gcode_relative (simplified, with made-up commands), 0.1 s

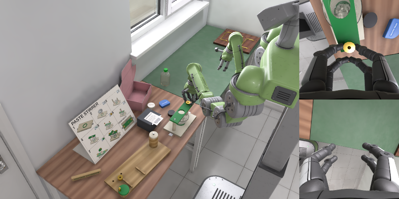R 386 -501 269, 24 -24 -94, 27 -91 30, 66, tips 19 -41 147, 18 41 147, -18 41 147, -18 -41 146. L 457 -187 128, 0 0 -100, 97 -26 0, 23, tips 18 19 147, 18 -20 146, -18 -7 143, -18 6 143. Base. Camera -28 1017 1275, 41 -62 -67, -83 -56 0

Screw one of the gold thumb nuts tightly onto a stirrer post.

T1 G91 G1 X0.0 Y0.0 Z0.0 A0.0 B0.0 C0.0 S66.1
T2 G91 G1 X-2.9 Y2.7 Z0.1 A0.0 B0.0 C-12.8 S7.5
T2 M100 (index) 0.0 -1.5 1.1
T2 M100 (ring) 0.0 1.3 0.3
